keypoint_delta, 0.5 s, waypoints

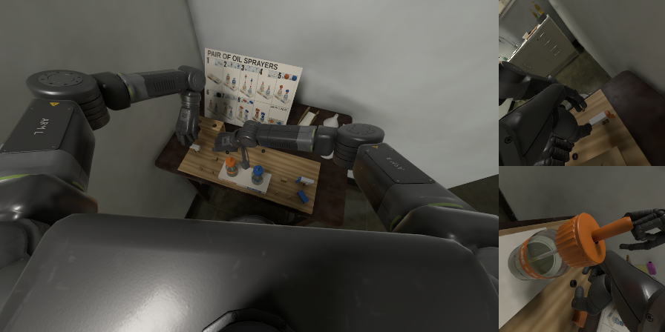R -102 641 388, -1 94 34, -100 0 -2, 15, tips 17 26 107, 18 68 108, 6 44 75, -10 40 66, -22 39 59. L -236 556 397, 0 100 0, 33 0 94, 32, tips 15 -23 124, 23 -70 125, 6 -70 125, -10 -40 66, -21 -39 59. Base. Head 4 64. Camera 1427, 0 90 44, 100 0 0

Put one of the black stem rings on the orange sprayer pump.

R500532512505499502496499502t500500500i500500500m500500500r500500499l500500500 L500500500501500504498500496t500500500i500500500m500499500r500500500l500500500
